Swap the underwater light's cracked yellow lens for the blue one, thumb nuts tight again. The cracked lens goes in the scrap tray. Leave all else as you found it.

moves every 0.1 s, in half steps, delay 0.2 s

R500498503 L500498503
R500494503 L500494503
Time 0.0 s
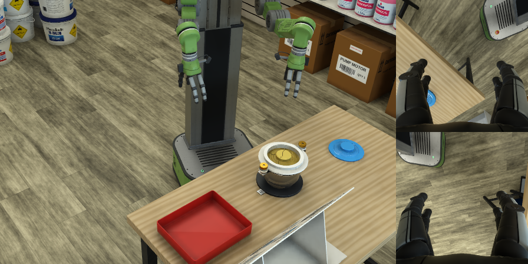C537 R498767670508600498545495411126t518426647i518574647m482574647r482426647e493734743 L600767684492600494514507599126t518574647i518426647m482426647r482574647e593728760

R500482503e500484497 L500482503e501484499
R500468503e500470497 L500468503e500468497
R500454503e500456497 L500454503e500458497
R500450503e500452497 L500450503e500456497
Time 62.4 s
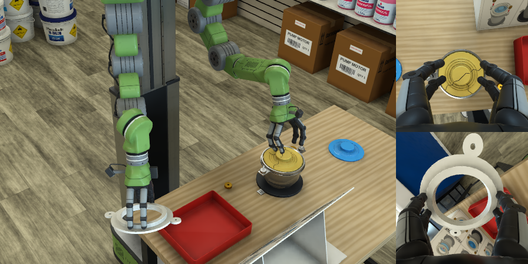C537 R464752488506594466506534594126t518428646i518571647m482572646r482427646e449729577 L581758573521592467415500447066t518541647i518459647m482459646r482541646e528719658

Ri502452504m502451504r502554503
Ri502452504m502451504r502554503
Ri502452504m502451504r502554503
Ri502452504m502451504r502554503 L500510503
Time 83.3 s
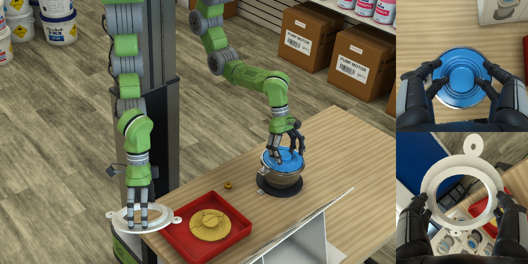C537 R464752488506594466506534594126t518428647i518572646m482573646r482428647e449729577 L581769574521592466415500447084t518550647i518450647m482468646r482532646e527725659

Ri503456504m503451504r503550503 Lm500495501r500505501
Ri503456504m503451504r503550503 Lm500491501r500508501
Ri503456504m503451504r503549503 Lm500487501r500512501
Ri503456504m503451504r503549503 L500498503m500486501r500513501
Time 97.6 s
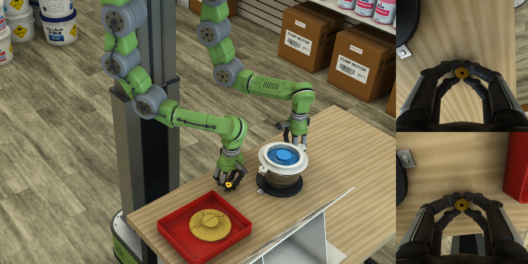C537 R532799567500600500415500447003t518490647i518509647m482511647r482491647e461733600 L598799621500600500471500596002t518508647i518490647m482490647r482510647e533739662

Rt500500499m500498500 Lt500498499i500503499m500503499r500497499
Rt500503498i500493497m500495498r500506497 Lt500494497i500507496m500508496r500493496
Rt500507496i500489494m500490495r500511494 Lt500492496i500510494m500510494r500490494
hold
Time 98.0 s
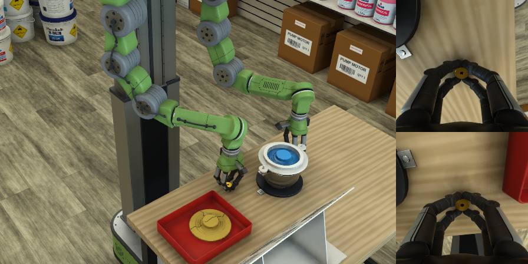C537 R532799567500600500415500447000t518492646i518507647m482509647r482493648e462733600 L598799621500600500471500596000t518506647i518492647m482492647r482508647e533739662

R497492500i500490495r500510495 L499492501t500492497i500511496m500510496r500490496
R497476500m500491496 L499476501
R499452501 L499454501
R499420501 L497426500t499494497i500510496m500508497r500492497
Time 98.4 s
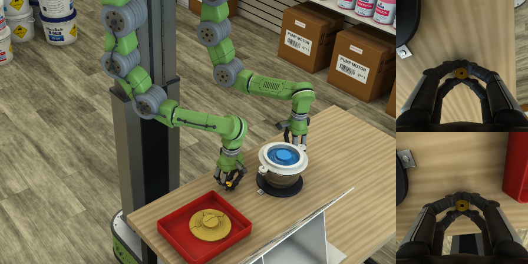C537 R531796567500600500415500447000t519493646i518505646m482507646r482495646e461733600 L598796621500600500471500596000t519504647i518492647m482494646r482506646e533738662

R500394500500498500500 L497404500t499493496i500511495m500509496r500491496
R500380500 L497388500r500490496
R513386498501482501500 L498388490501488501500
R541412492501446501500 L499404463501458501500i500511495
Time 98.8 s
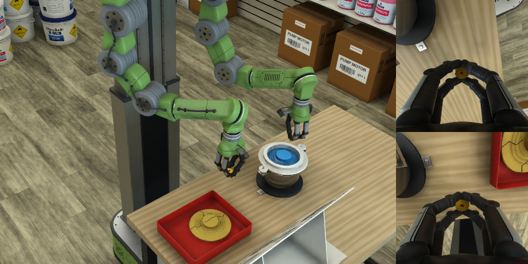C537 R532776567501600500416500446000t519493646i518505646m482507646r482495646e462728599 L598778621501600500471500596000t519504646i518493647m482494646r482506646e534735661

R565444484499416501500 L500432436501430501500
R575474482500402503500 L501468421501412501500
R579492484501396501500 L501490415499404501500
R579496484501398499500 L498498415497404500500
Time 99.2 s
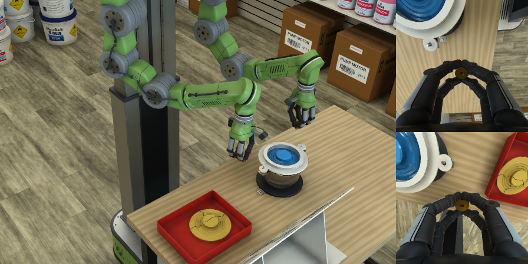C537 R544763565499600500457499410000t519493646i518505646m482507646r482495646e475717594 L598763609500600501430499572000t519505646i518493647m482494646r482506646e542728653

R566502485500410497500 L497502428499416499500
R541512492500438497500 L495512453499444499500
R520518499500466497500 L494516478497470500500
R506510503 L494508494
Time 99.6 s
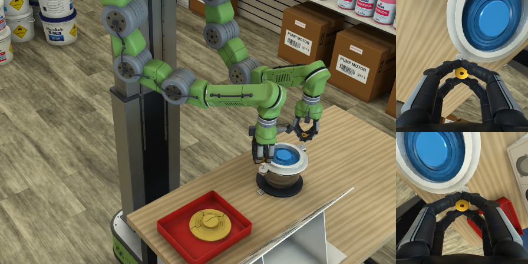C537 R559765561498600500521501402000t519493646i518505646m482507646r482495646e488711590 L598765593500600501402500519000t519505646i518493647m482494646r482506646e547729644

R499502501 Lt500493498i500509496m500508497r500492497
R497498500500500497500 L496498502t500494498i500508497m500506497r500493497
Le496470502
Lm500507497
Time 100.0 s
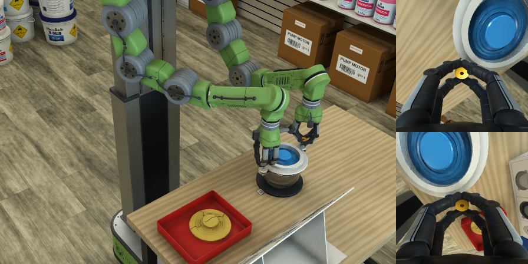C537 R560766562499600500526500404000t519493646i518505646m482507646r482495646e488711590 L598766592500600500401500515000t519504647i518492647m482494646r482506647e547730643

hold
hold
R496502502 L497500503
R496506502 L497504503501500499500
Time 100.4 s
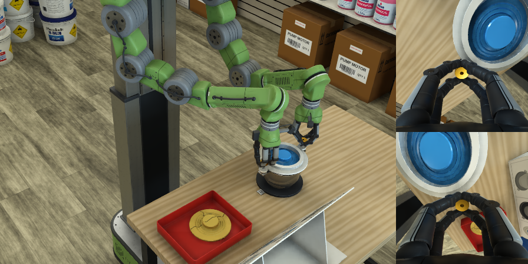C537 R560766561500600500526500404000t519493646i518505646m482507646r482495646e488711590 L598766592499600500401500515000t519504647i518492647m482494646r482506646e547730643

R497508500 L499506501
R497506500 L497506500
R499506501 L497504500
R499506501 L497504500
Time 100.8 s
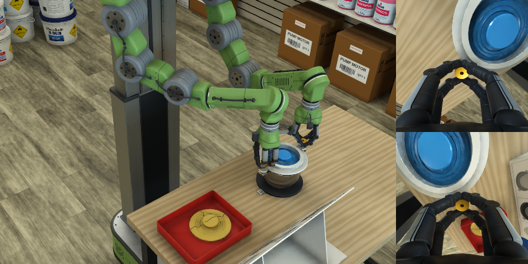C537 R560768561500600500526500404000t519493646i518505646m482507646r482495646e488712590 L598768592500600501401500515000t519504647i518492647m482494646r482506646e546731644

R497506500 L499504501
R497504500 L497504503
R497502500499500499500 L496504502
hold
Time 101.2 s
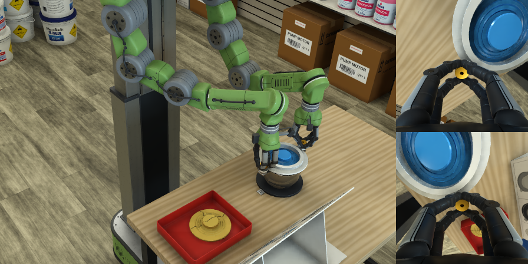C537 R560770561500600500526500404000t519493646i518505646m482507646r482495646e488712590 L598769592500600500401500515000t519504647i518492647m482494646r482506646e546731644

hold
R497500500500516500500 L499498501500516500500
R497500500500536500500 L499498501500536500500
R497500500500568500500 L499500501500568500500
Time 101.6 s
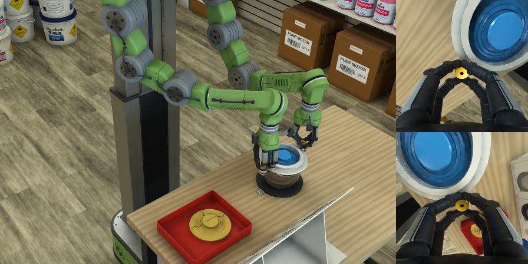C537 R560770561500600500522500402000t519493646i518505646m482507646r482495646e488713590 L598770592500600500402500520000t519504647i518492647m482494646r482506646e546731644

R497500500500598500500 L497500500500598500500
R497500500500612500500 L497498500500612500500i500509496
R497500500500616500500 L497498500501616499500t499494497i500510496m500508497r500491496
R497500500500614500500 L497500500501614499500t499493497i500511495m500509496r500490496
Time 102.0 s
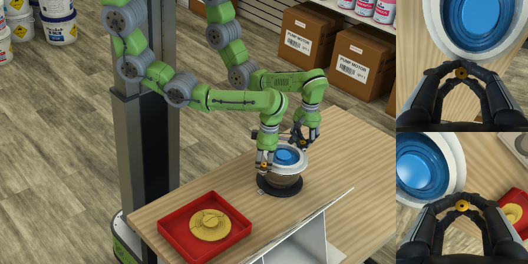C537 R560770561500600500457500410000t519493646i518505646m482507646r482495646e488715590 L598770592500600500435500576000t519504647i518492647m482494646r482506647e546730644

R497500500500614500500 L497498500500614500500i500512495
R497500500500616500500 L499498501500614500500
R497500500500614500500 L499500501500614500500m500509496
R497500500500614500500 L497498500500614500500
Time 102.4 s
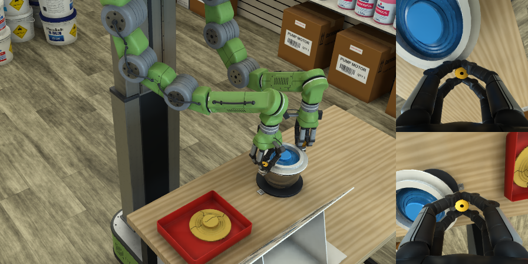C537 R560770561500600500403500476000t519493646i518505646m482507646r482495646e489717590 L598770592500600500517500599000t519504647i518492647m482495646r482506647e545729645

R497500500500616500500 L497498500500616500500
R497500500499614501500 L497500500500614500500
R497500500499614501500 L497498500499614499500
R497500500500614500500 L497498500499614499500
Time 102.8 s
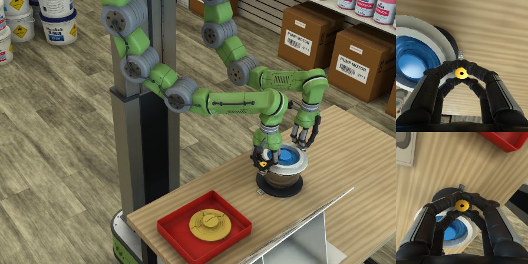C537 R560770561500600500419500559000t519493646i518505646m482507646r482495646e489720590 L598770592500600500586500550000t519504647i518492647m482495646r482506647e545726645

R497500500500614500500 L497500500501616499500
R497500500500614500500 L497500500501614499500
R497500500500616500500 L497498500500614500500
R497500500500616500500 L499498501500614500500
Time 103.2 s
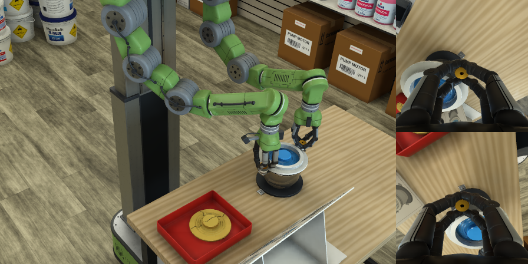C537 R560770561500600500493500600000t519493646i518505646m482507646r482495646e489721589 L598770592500600500594500466000t519504647i518492647m482495646r482506647e545724646

R497500500500614500500 L499498501500614500500
R497498500500614500500 L499498501499614499500t500494497i500511495m500506497r500493497
R497498500500614500500 L499498501499614499500
R497500500500614500500 L499498501500614500500
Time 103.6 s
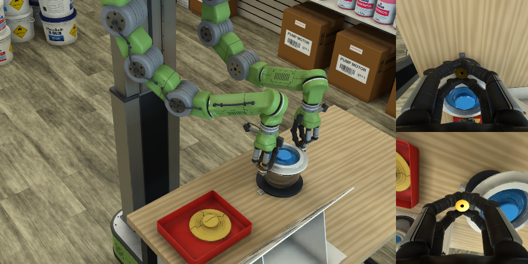C537 R560770561500600500573500569000t519493646i518505646m482507646r482495646e490723589 L598770592500600500534500406000t519504647i518492647m482497645r482504646e544721646

R497500500500616500500 L499498501500616500500
R497500500500616500500 L499498499500616500500i500512495m500507497r500492496
R497500500500614500500 L499498499500614500500
R497498500500614500500 L497498500500614500500
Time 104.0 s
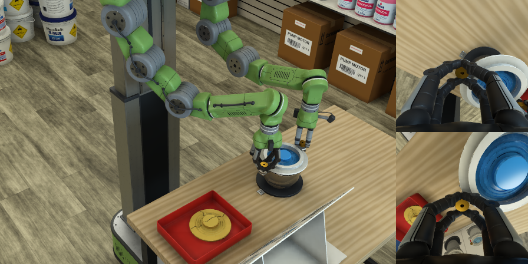C537 R560770561500600500599500488000t519493646i518505646m482507646r482495646e490724589 L598770592499600500450500414000t519504647i518492647m482497645r482504646e544717646

R497500500500610500500 L497498500499610499500
R497500500499586499500 L497498500500586500500
R497498500499556499500 L497498500500556500500
R497500500500528500500 L497498500500528500500
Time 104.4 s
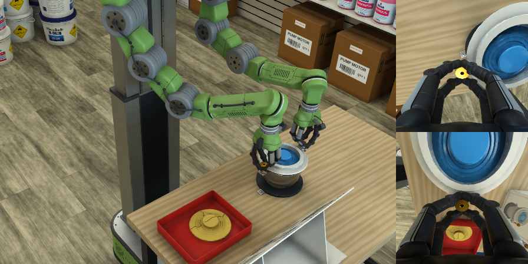C537 R560770561500600500562500422000t519493646i518505646m482507646r482495646e490725589 L598770592500600500403500474000t519504647i518492647m482497646r482504646e544714647

hold
Li500510496m500505497r500493497
hold
R497498500i500491496 Lt499495497
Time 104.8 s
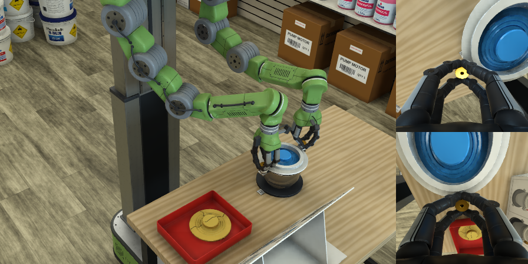C537 R560770561500600500552500415000t519493646i518505646m482507646r482495646e490725589 L598770592500600500401500486000t519504647i518492647m482497645r482504646e544714647

R497494500500492500500t500503499i500496498m500495498r500504498 L497494500500492500500t499499498i500506497m500501499r500498498
R497492500500482500500t500496500i500504500m500503500r500496500 L497490500500482500500t499506500i500498499m500494501r500506500
R497488500500466500500t500492501i500510501m500508501r500490501 L497488500500464500500t499510500i500493499m500489501r500511501
R497484500500446500500t500492501i500510501r500490501 L497484500500442500500t499510500i500492500m500488501r500511501
R496490502500422500500t500494500i500509500m500507500r500491500 L497490500500418500500t500508500i500493500m500490501r500510501
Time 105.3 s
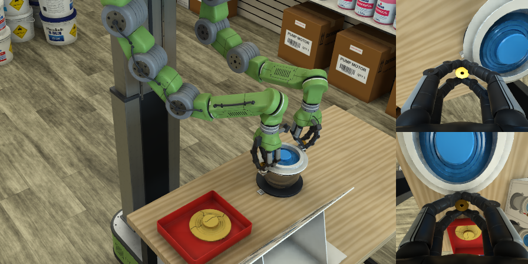C537 R560769561500600500564500423003t519490646i518509646m482510646r482491646e490725589 L598769592500600500404500472003t519510646i518491646m482492646r482508646e544714647

R496498502500404500500t500498500i500503500m500503500r500496500 L497496500500398500500t500503500m500496500r500505500
R497500500501396499500r500499500 L497500500500390500500i500499500r500501500
R497500500500394500500r500501500 L497500500500390500500t500499500m500501500r500499500
R497498500500394500500 L499498501501390499500
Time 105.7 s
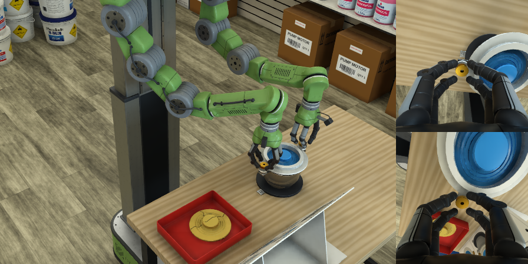C537 R560768561500600500598500481016t519484647i518516647m482516647r482483647e490724589 L598768592499600500447499415016t518517646i518484646m482484646r482517646e544717646

R499498501500394500500 L496498502500390500500
R497498500500394500500 L496498502500390500500
R496498502500394500500 L497498500500390500500
R496498502500396500500 L497498500500390500500
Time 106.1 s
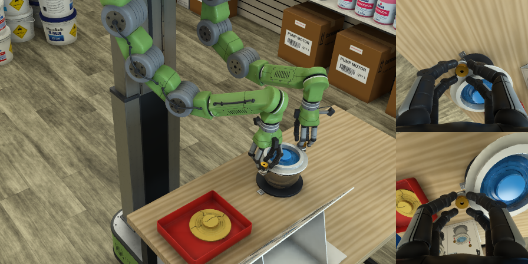C537 R560768561500600500575500566015t519484647i518516647m482516647r482484647e490722589 L598768592500600500538500407015t518516646i518484646m482484646r482516647e544720646

R497498500500396500500 L497500500500390500500
R497498500500394500500 L499498501500388500500
R499500501500394500500 L499498501500388500500
R499498501500394500500 L497498500500390500500
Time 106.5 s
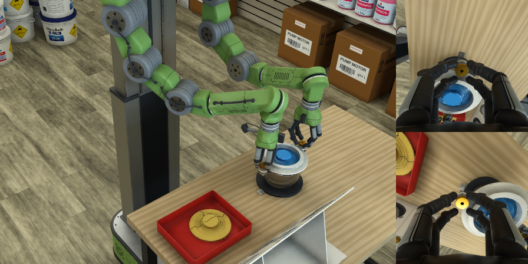C537 R560768561500600500515500599015t519484647i518516647m482516647r482484647e489721589 L598768592500600499591500458015t518516646i518484646m482484646r482516647e545723646

R497498500500394500500 L496498502500390500500
R496500502500396500500 L497498500500390500500
R496498502500396500500 L497500500500390500500
R497498500500394500500 L497498500500390500500
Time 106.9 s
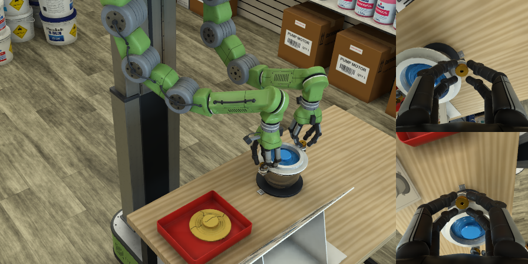C537 R560768561499600500439500579015t519484647i518516647m482516647r482484647e489719590 L598768592500600499592500540015t518516646i518484646m482484646r482516647e545726645

R497498500501394499500 L497498500500390500500
R497498500501396499500 L499498501500390500500
R497498500500396500500 L499498501499390501500
R499498501499394499500 L499498501500390500500
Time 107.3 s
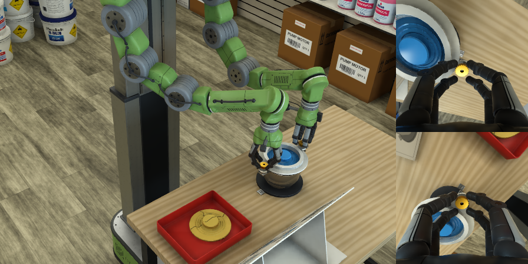C537 R560768561500600500401500510015t519484647i518516647m482516647r482484647e489717590 L598768592501600500531500595015t518516646i518484646m482484646r482516647e546729644

R499498501499394499500 L497498500500390500500
R496502502500394500500 L496500502500390500500
R496504502500398500500 L497502500500392500500
R497504500500416500500 L497504500500410500500
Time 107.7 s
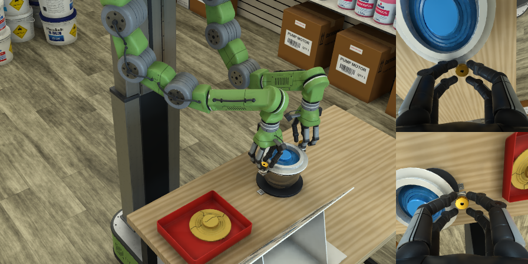C537 R560768561500600500424499435015t519484647i518516647m482516647r482484647e488715590 L598768592500600501450500586015t518516646i518484646m482484646r482516647e546730644

R497502500501438499500 L497502500500436500500
R497500500501466499500 L499500501499466499500
L497498503499488499500
L496498502500498500500
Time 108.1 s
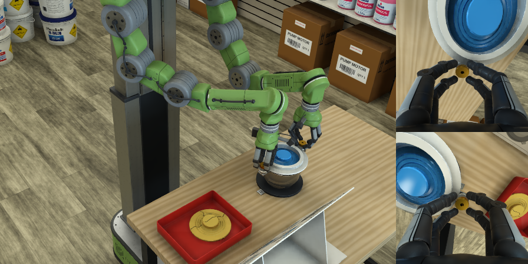C537 R560769561500600500463500407015t519485647i518516647m482516647r482484647e488713590 L598769592500600500414500551015t518516646i518484646m482484646r482516647e546732644

hold
hold
Rt500503500i500497500m500497500r500503500 Lt500498500i500502500m500502500r500497500
R497498500500502500500t500505500i500495500m500495500r500505500 L499498501500502500500t500496500i500504500m500505500r500495500
R497498500500504500500i500495500m500495500r500505500 L499498501500504500500t500496500i500504500
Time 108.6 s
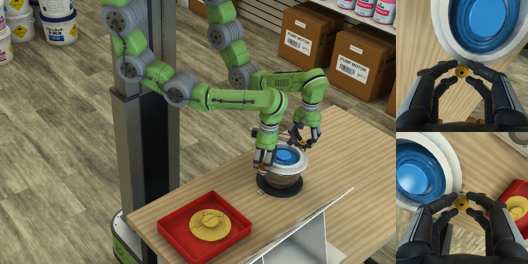C537 R560769561500600500463500407014t519485647i518515647m482515647r482485647e488713590 L598769592500600500414500550015t518515646i518485646m482485646r482515647e546732644

R497500500500506500500t500505500i500495500m500495500r500505500 L499496501500506500500t500496500i500504500m500505500r500495500
R499500501500512500500t500505500i500495500m500495500r500505500 L497496500500512500500t500496500i500504500m500505500r500495500
R499498501500522500500t500505500i500495500m500495500r500505500 L496498502500522500500t500496500i500504500m500505500r500495500
R497498500500540500500t500504500i500495500m500499500r500505500 L496498502499542499500t500495500i500504500m500505500r500495500
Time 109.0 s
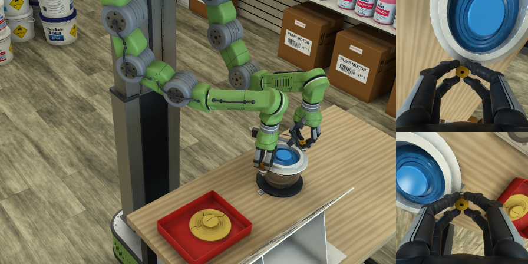C537 R560769561500600500458500409002t519492647i518509647m482510647r482490647e488714590 L598769592500600500417499555005t518510647i518489646m482490647r482510647e547731644

R497498500500558500500t500504498i500493497m500493497r500507497 L499498501499562499500t500495500i500505500m500504500r500500499
R497498500500580500500t500509496i500487494m500487494r500512494 L499498501500584500500t500498499i500504498m500504498r500495498
R497500500500596500500t500510496i500487494m500486494r500513494 L497498500500602500500t500493496i500512494m500512494r500486494
R497498500500602500500t499510495i500486493m500485493r500514493 L497498500501608499500t500489494i500518491m500517491r500480491
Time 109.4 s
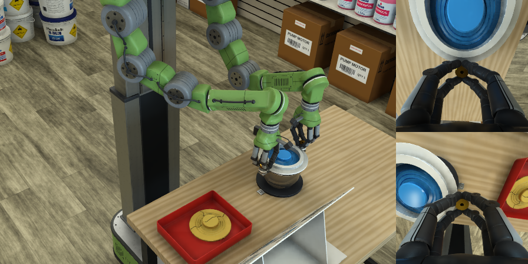C537 R560769561500600500423500436000t519494647i518506647m482507646r482494646e488715590 L598769592500600500450500586000t519506647i518492647m482494647r482508647e546731644

R497498500499604501500t499511495i500484492m500484493r500515493 L497498500501608499500
R497498500499604501500t499512494i500483491m500483492r500516492 L497498500500610500500
R497498500499604499500 L499498501500610500500
R497498500499604499500 L499498501500610500500
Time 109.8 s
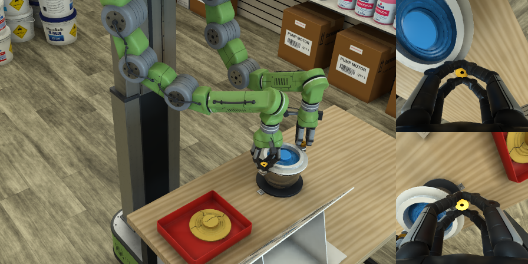C537 R560769561499600500400499509000t519495646i518506647m482506646r482494646e489717590 L598769592500600500530500595000t519502644i518495645m482497645r482505646e546729644

R497498500500604500500 L499498501500608500500
R497498500500604500500 L499498501500608500500
R497498500500604500500 L499498501500610500500
R497498500500604500500 L499498501499610499500
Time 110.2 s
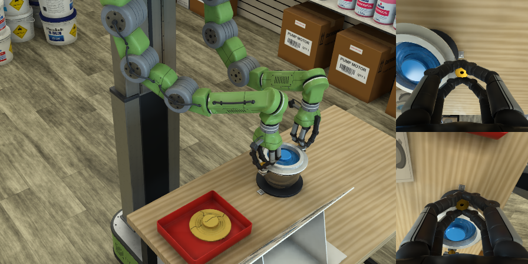C537 R560769561500600500437500578000t519495646i518506646m482506646r482494646e489720590 L598769592500600500591501542000t520501644i518495646m482497645r482504646e545727645

R497498500500606500500 L499498501499610499500
R497498500500604500500 L499498501501608499500
R497498500500604500500 L499498501501610499500
R497498500500604500500 L499498501500610500500
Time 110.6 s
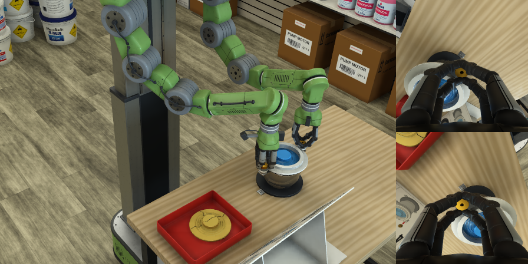C537 R560769561500600500512500599000t519495646i518506646m482506646r482494646e489721590 L598769592500600500592500460000t519501644i518494646m482497645r482504646e545725645

R497498500500604500500 L499498501499610499500
R497498500500604500500 L499498501499608499500
R497498500500604500500 L499498501500608500500
R497498500500604500500 L499498501500610500500
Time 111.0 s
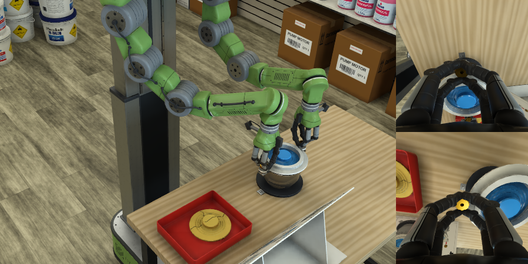C537 R560769561500600500579500561000t519495646i518506646m482506646r482494646e490723589 L598769592500600500532500405000t519501644i518495646m482497645r482504646e544722646

R497498500500604500500 L499498501500610500500
R497498500500606500500 L497498500500610500500
R497498500499606499500 L499498499499608499500
R497498500499604499500 L497498500499608499500
